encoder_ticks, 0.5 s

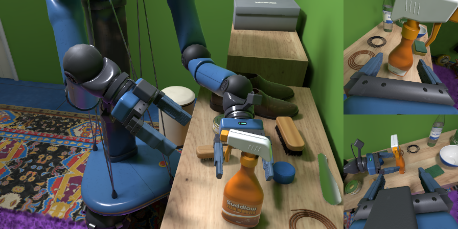R joints 13 38 96 41 -89 -34, 717 -200 206, 66 52 -53, 62 -78 1, 94. L joints -18 43 61 24 -42 155, 802 -83 104, 74 -54 -41, -58 -81 2, 94. Torso joints 525. Camera 1123 -474 564, -70 46 -54, 55 84 0
2192,2479,3141,2519,1033,1660,94,1840,2538,2743,2325,1567,3810,94,525

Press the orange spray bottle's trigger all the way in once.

2191,2479,3141,2518,1033,1660,94,1863,2474,3020,2285,1363,3889,94,525
